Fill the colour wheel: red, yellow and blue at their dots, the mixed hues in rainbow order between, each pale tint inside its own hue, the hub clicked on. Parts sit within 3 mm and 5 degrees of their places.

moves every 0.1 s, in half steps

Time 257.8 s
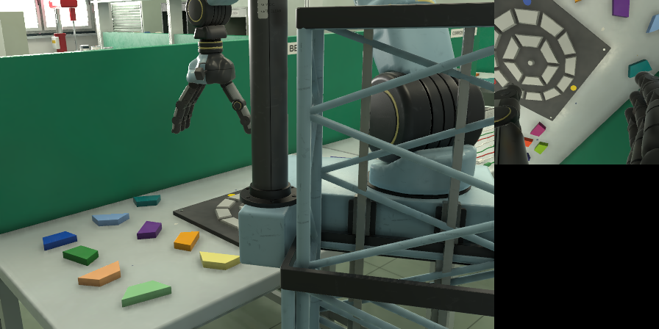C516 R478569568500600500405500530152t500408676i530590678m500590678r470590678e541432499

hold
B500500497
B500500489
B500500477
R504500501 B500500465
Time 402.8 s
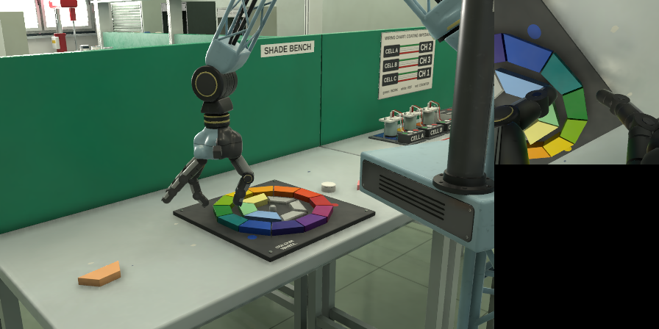C516 R479608538501600500400501506056t500459676i530625657m500539678r470625657e540445511

R399500394500536503500
R397500395500536503500
R397500395500536503500
R398502393500536503500
R399506394500538503500
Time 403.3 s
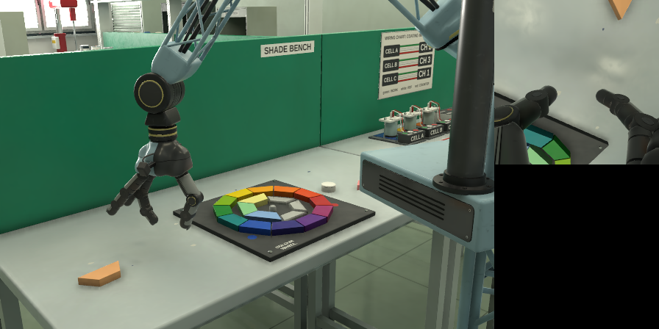C516 R451609510500600500408500540056t500459676i530625657m500539678r470625657e527453489

R400512397500538503500
R403516402500534503500
R415520411502530504500
R436520432502524504500
R458518456500516503500e478536459
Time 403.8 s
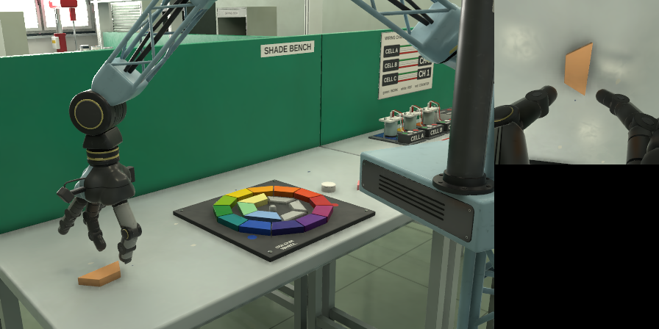C516 R428613485499600502425498566056t500459676i530625657m500539678r470625657e515467471

R479510482e488520479
Re496504495
hold
hold
R501500498500500500500
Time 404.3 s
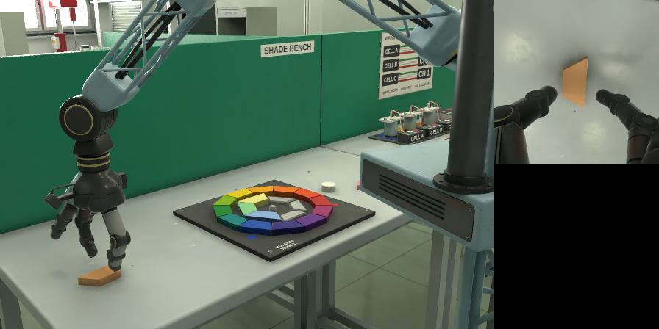C516 R425614483498600502427497568056t500459676i530625657m500539678r470625657e513470468

hold
R503510500
R504528498
R504538498
R501536498
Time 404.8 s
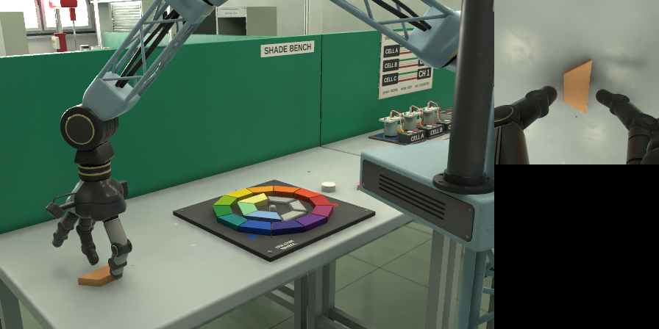C516 R425618482498600502427498568056t500459676i530625657m500539678r470625657e512472468

R500522500
R502510501
R501502498
hold
hold
Rt500505500m500492501
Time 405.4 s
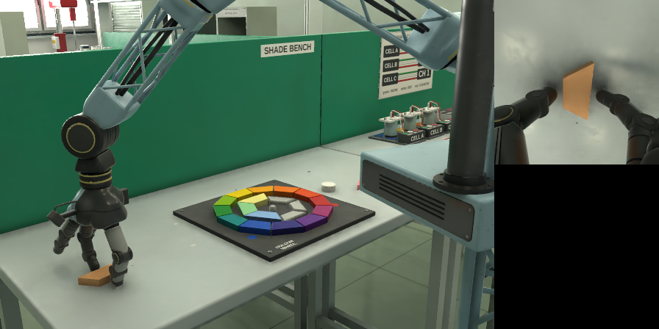C516 R425622482498600501427498568055t500460676i530625657m500539678r470625657e511474468

Rt500513500
Rm500492500
Rm500491500
hold
Rm500491499
Rm500489498
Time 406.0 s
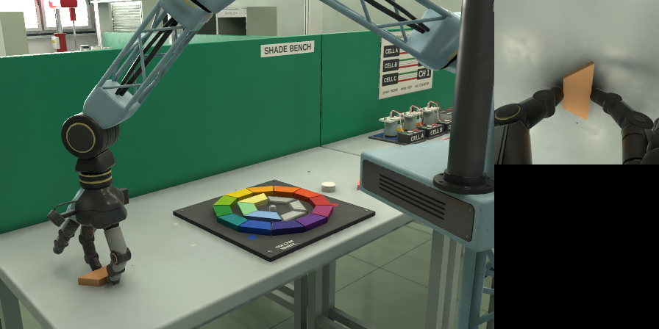C516 R425622482498600501427498568036t500469676i530625657m500528679r470625657e511474468

Rm500487496
hold
Rm500487496
hold
hold
R503486500m500487496
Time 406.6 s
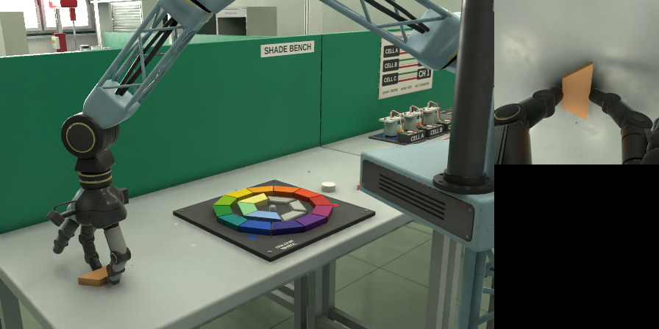C516 R425622482498600501427498568035t500469676i530625657m500527679r470625657e511474468

R505468504
R518452516502506501500
R538450536500514500500
R565454564500522500500
R585462587498530499500
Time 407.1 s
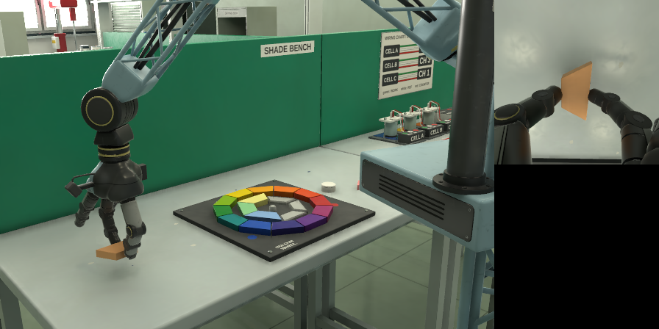C516 R435611492498600502436497577035t500467677i530625657m500526678r470625657e518463470

R598476599498534499500
R603492603500536497500
R603500603500536497500
R601500601500536497500
R603498603498536499500e530472540
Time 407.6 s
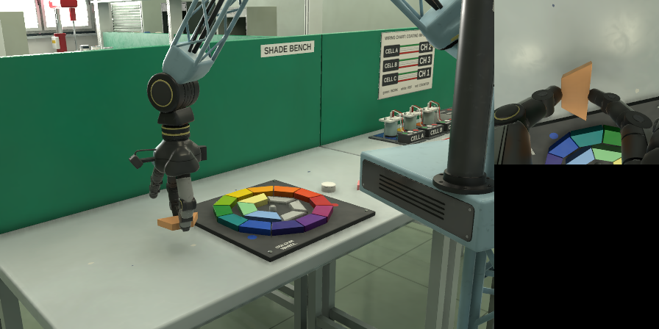C516 R463609519499600501465498594035t500467677i530625657m500526678r470625657e528451483

R604500601498536499500e529476542
R603500603501538498500e528478546
R603500603501538498500e527482550
R601500601500536497500
R603502600498536499500
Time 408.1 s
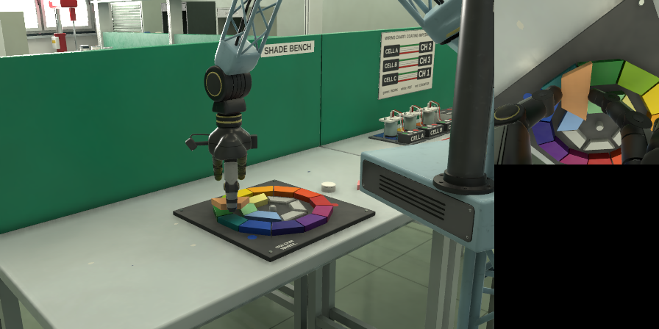C516 R487609544500600501495499600035t500467677i530625657m500526678r470625657e536445496

R603504603500536500500
R603508603500536500500
R596512595500534497500
R586516585500530497500
R566514565500522500500
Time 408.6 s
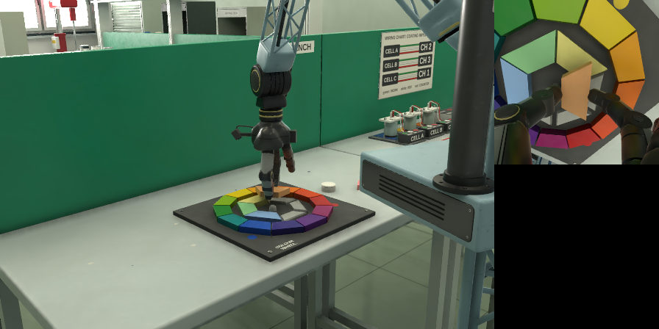C516 R515612571500600500529500596035t500467677i530625657m500526678r470625657e542444514

R545512544500516500500
R522508521
R505504506
hold
hold
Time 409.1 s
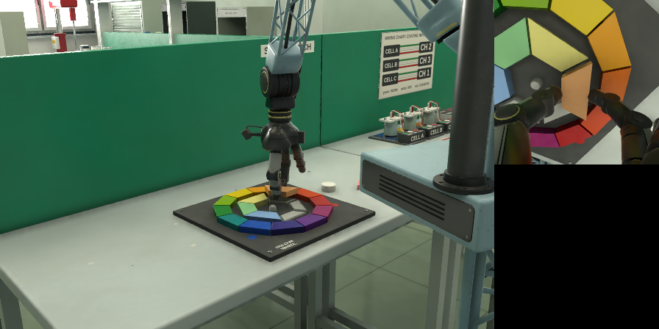C516 R519613576500600500534500594035t500467677i530625657m500526678r470625657e543446519

R503510500500500503500
R503520500499500504500
R503522500498500503500
R500516500
hold
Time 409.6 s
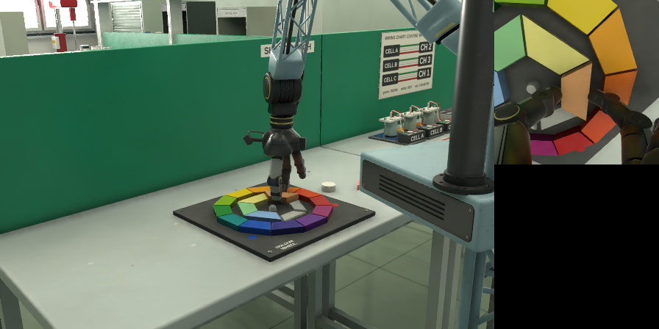C516 R520618576498600499534502594035t500467677i530625657m500526678r470625657e543447523

R500502500
hold
hold
Rt500488500m500508500
Rt500486500
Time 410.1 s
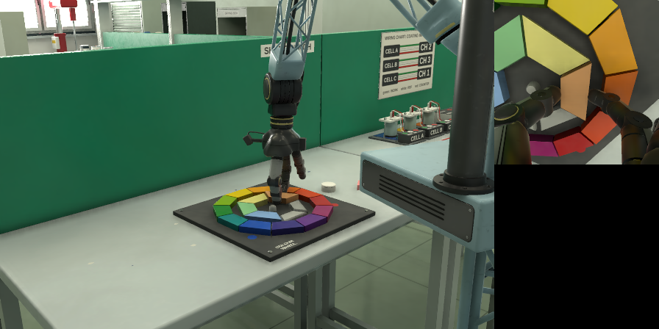C516 R520618576498600499534502594037t500465677i530625657m500526678r470625657e543447524

Rt500486499
Rt500490499m500509500
Rt500499499m500511501
Rt500503500m500513502
Rm500511502
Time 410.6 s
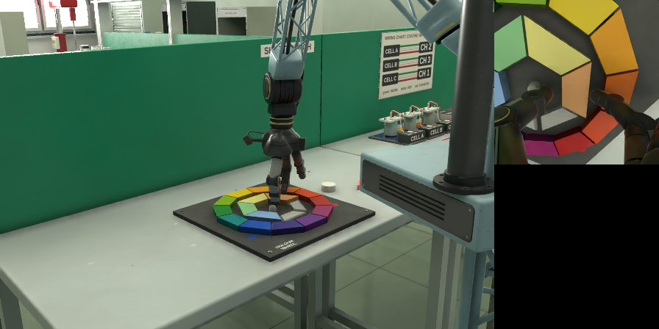C516 R519617575498600499534502594053t500454676i530625657m500530677r470625657e543447523

Rm500509502
Rt500502500m500508502
Rm500507502
Rm500506502
Rm500505502
R503500502t500503500m500509501
R503484502m500511501e503492490
R503468502500504500500m500513501e510484477
R515460506500518500500m500512501e515478474
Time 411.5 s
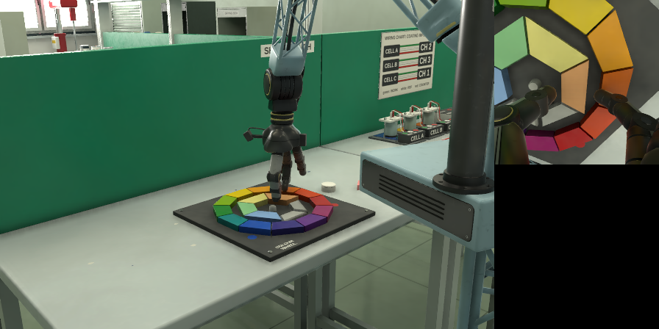C516 R520614576498600499535501594057t500458676i530625657m500538678r470625657e545445521

R535462516500536500500m500502500e517480478
R560474530500564500500m500498500
R582488541500586497500m500496500
R592498547500598497500
R594500548500602497500
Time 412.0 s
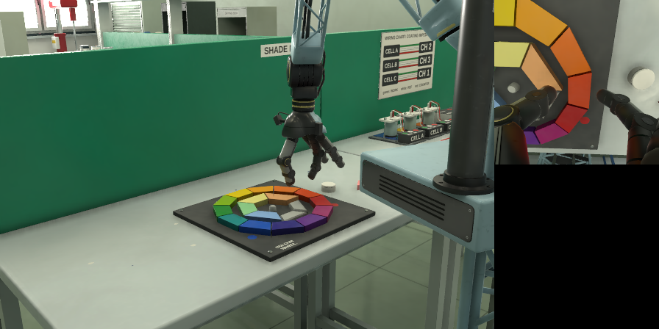C516 R537608584498600500584501555057t500459676i530625657m500539678r470625657e547443519

R598500549500604497500
R598502549500602497500
R596502549500602497500e474532525
R596504549498602496500
R596508549498602496500
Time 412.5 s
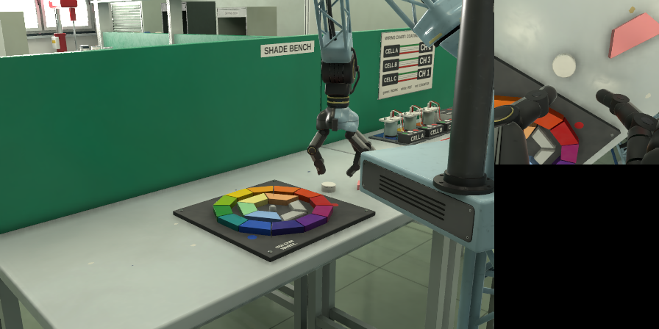C516 R560608596500600500596500471057t500459676i530625657m500539678r470625657e542450526

R597512548500602497500
R592516547498598499500
R583520543498588499500
R563522533498566499500e487548550
R543520520498542499500
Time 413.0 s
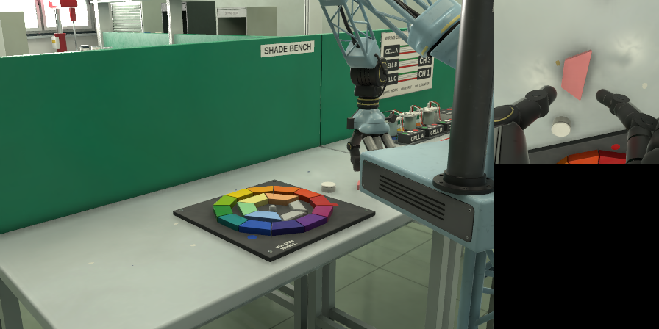C516 R584612608500600498537498407057t500459676i530625657m500539678r470625657e539463542

R520510510501520498500
R508504503501506498500
hold
hold
hold
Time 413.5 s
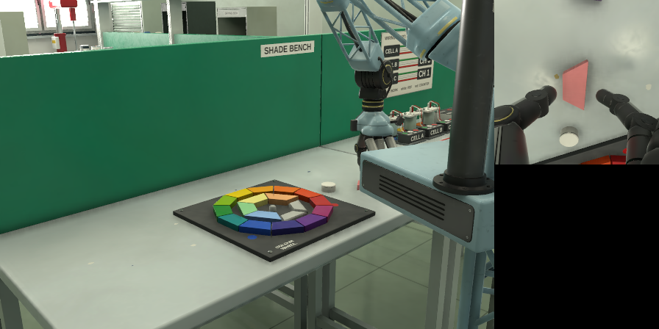C516 R588614610501600498524497403057t500459676i530625657m500539678r470625657e538465544

hold
R494516501
R492534504
R495538504
R499530502
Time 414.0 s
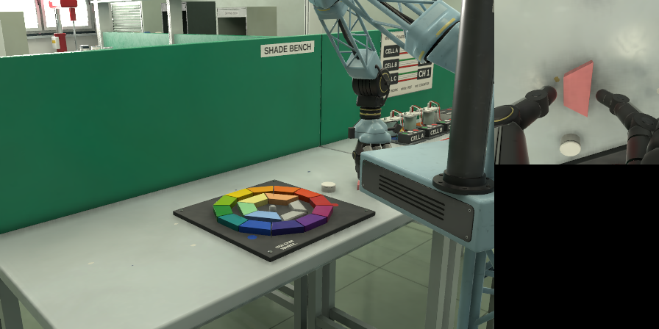C516 R587621611501600497524497403057t500459676i530625657m500539678r470625657e537469547

R500516500
hold
hold
Rt500506500m500491500
Rt500513499
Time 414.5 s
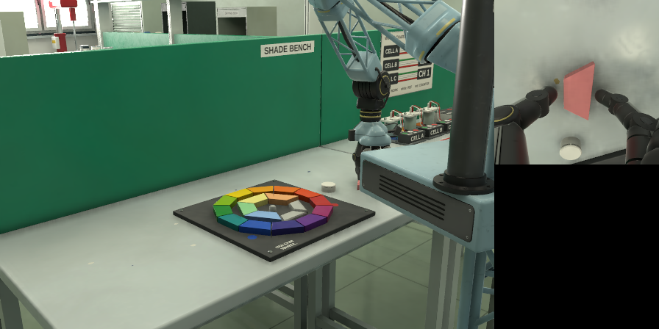C516 R587622611501600498524498403051t500461676i530625657m500535678r470625657e537469548

Rt500513499m500491500
Rm500492500
Rt500507500
R501502498m500491499
Rt500505499m500489498
Rm500488497
Rm500487497
Rm500487496
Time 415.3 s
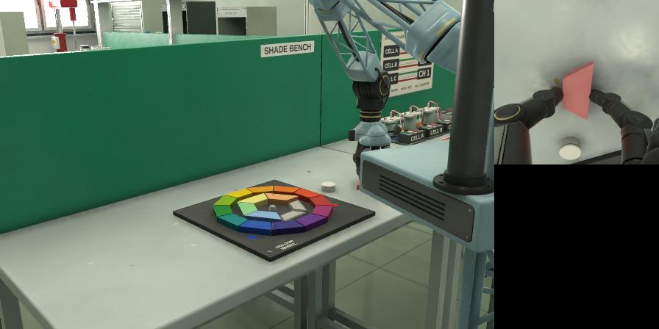C516 R587622611501600498525498403035t500469676i530625657m500528679r470625657e537469548

hold
hold
R501486498
R498468496499498502500
R484454485500488500500
R467452470500474500500
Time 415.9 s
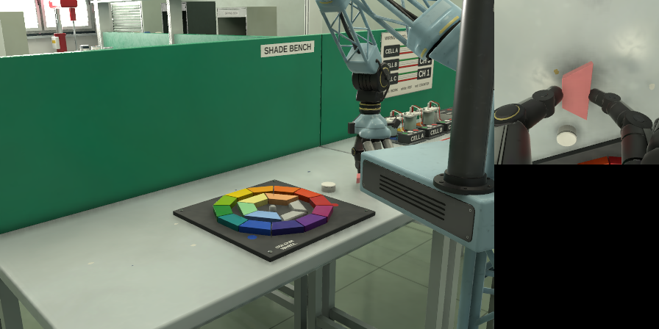C516 R586616609500600498528498404035t500469676i530625657m500527679r470625657e538465544

R440456450500454500500e492450424
R421464433500440500500
R408478423500432500500
R406492419500428500500
R406500422500428500500
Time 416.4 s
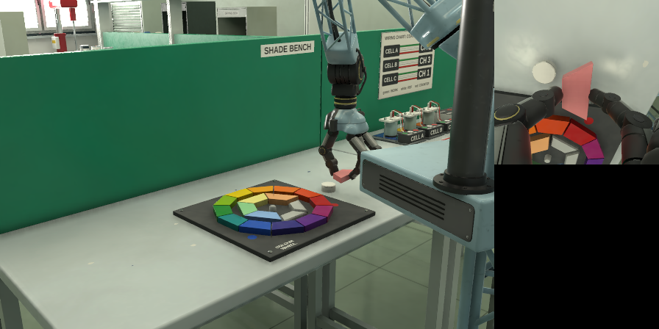C516 R565608592501600499574499433035t500469676i530625657m500527679r470625657e538451522

R403502419500430500500
R404504418499430502500
R406508419499430502500e502482444
R411512425499432502500e496490452
R419514431499438502500
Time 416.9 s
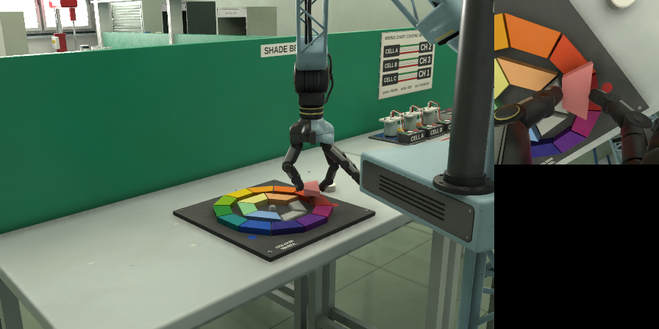C516 R537611569501600500600499498035t500469676i530625657m500527679r470625657e539445506

R438514449499454502500
R462514467500472503500
R480508483499486502500
hold
hold
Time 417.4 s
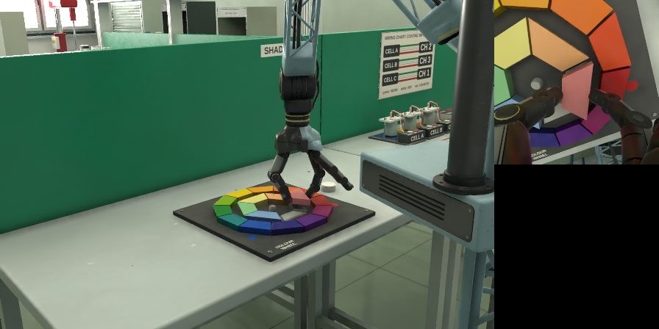C516 R530613562501600500598499518035t500469676i530625657m500527679r470625657e538445503

hold
hold
R498506499503500500500
R497512498507498498500
R498516496
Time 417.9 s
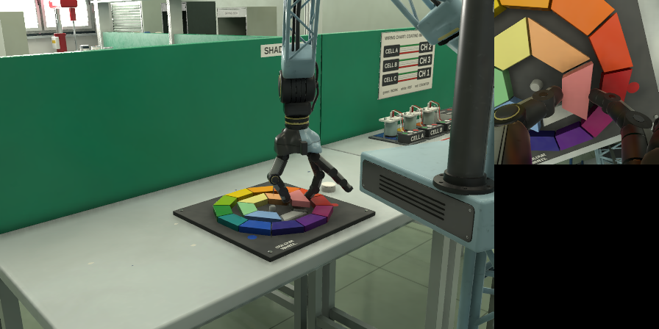C516 R529615562502600503598498518035t500469676i530625657m500527679r470625657e537445502

R501518498
R502516501
R502510501
R498504499
hold
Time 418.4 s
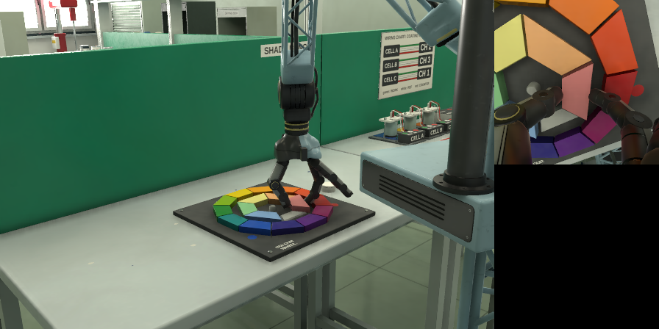C516 R530618562502600503598498518035t500469676i530625657m500527679r470625657e535447504

hold
hold
Rt500486500m500507500
Rm500508500
Rt500486499m500508500
Rm500506500
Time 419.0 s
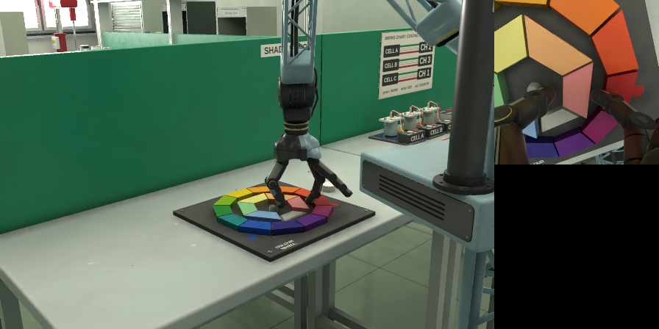C516 R529618562502600503598498518051t500457676i530625657m500531678r470625657e535447504

Rt500499500m500506501
Rt500503500
Rt500506501m500504502
Rt500504500m500502502
Rt500502500m500500502
R504502501
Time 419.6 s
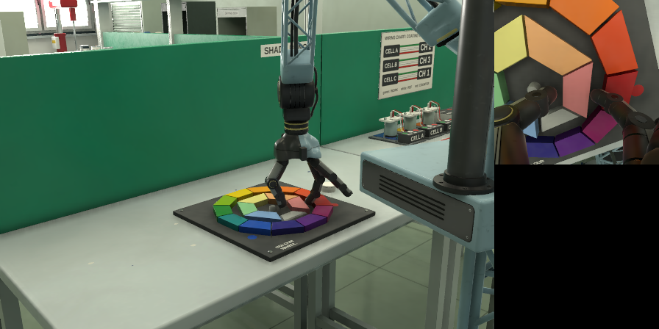C516 R529617562502600503598497518049t500459676i530625657m500531679r470625657e535447504

R503502500
Rm500502500
R500498500t500505500m500505499
R500484500t500501500m500510498
R503466502m500512498
R520458510500506500500t500498500m500508499
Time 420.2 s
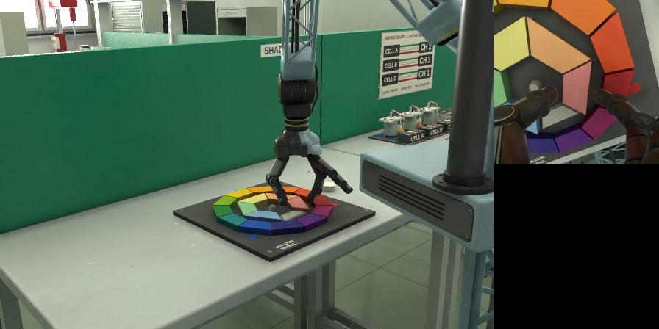C516 R530614562502600503598498518053t500461676i530625657m500537678r470625657e537445502

R544462525500514500500m500502500
R574474548500524500500
R600488563498532499500
R614498571498536499500
R617500573500536500500e520508573
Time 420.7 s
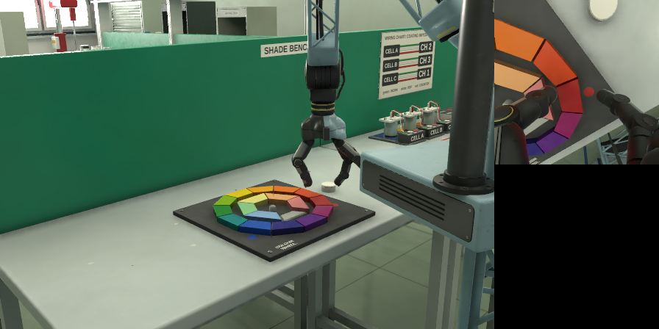C516 R548608573502600502600498498057t500459676i530625657m500539678r470625657e544442511

R619500572500536500500e519512574
R619500572498538499500e519516577
R620500573498538499500e521520578
R620500573500538500500e523524580
R620500573500536500500
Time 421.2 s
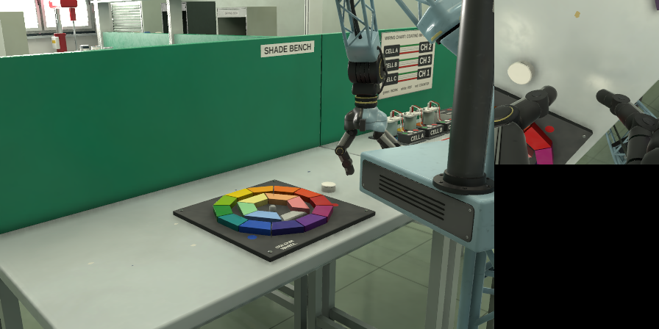C516 R583608595502600500592498461057t500459676i530625657m500539678r470625657e551446532

R620502573500536500500
R620508573500538500500
R619512572501538498500
R611516569500534497500
R599518562500530500500e531552578
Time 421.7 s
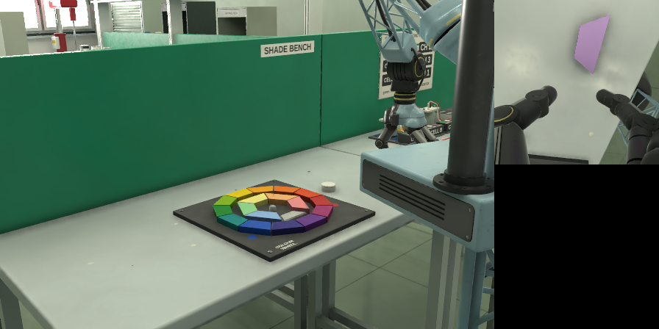C516 R614611614502600498574497433057t500459676i530625657m500539678r470625657e560457556

R575520547500524500500
R552518531501516498500
R525510514503508500500
R508502503
hold
